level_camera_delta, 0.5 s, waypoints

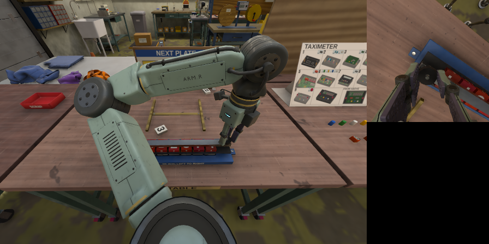R 145 331 259, -1 100 1, -83 0 -56, 30. Base. Head 0 45. Camera 420, 0 71 71, 100 0 0

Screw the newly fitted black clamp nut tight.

R502500500499639499494 B500500500
